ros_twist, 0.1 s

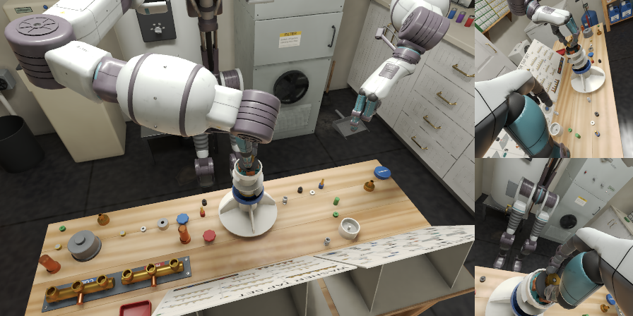R 557 6 288, 0 0 -100, -94 35 0, 19, tips 21 38 153, 34 76 155, 9 78 154. L 527 360 331, 0 0 -100, -53 85 0, 56, tips 21 -6 153, 21 -110 155, 9 -54 92. Camera 1079 -138 835, -68 15 -72, 23 97 -2

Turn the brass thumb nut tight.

right_twist: {linear: {x: -0.002, y: -0.001, z: 0.003}, angular: {x: -0.01, y: 0.01, z: -1.14}}
right_gripper: {position: 0.004}
right_thumb: {thumb_x: 0.000, thumb_y: 0.000, thumb_z: 0.000}
right_index: {index_x: 0.000, index_y: 0.000, index_z: 0.000}
right_middle: {middle_x: 0.000, middle_y: 0.000, middle_z: 0.000}
left_twist: {linear: {x: 0.000, y: 0.000, z: 0.000}, angular: {x: 0.00, y: 0.00, z: 0.00}}
left_gripper: {position: 0.056}
left_thumb: {thumb_x: 0.000, thumb_y: 0.000, thumb_z: 0.000}
left_index: {index_x: 0.000, index_y: 0.000, index_z: 0.000}
left_middle: {middle_x: 0.000, middle_y: 0.000, middle_z: 0.000}
